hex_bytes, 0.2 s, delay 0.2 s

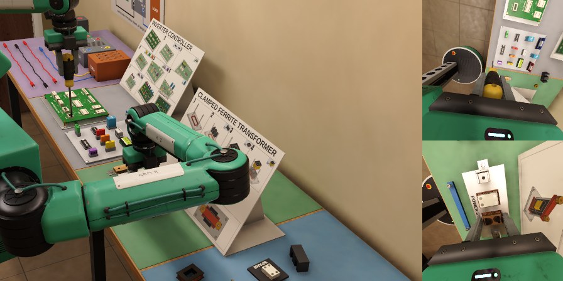R -136 865 1274, 0 100 0, 87 0 50, 47. L -383 629 1502, 0 100 -1, 86 0 50, 31. Camera 922, 3 49 87, 100 -6 0

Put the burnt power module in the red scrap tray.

8008057CD800800800FEC800800800800800800FFF
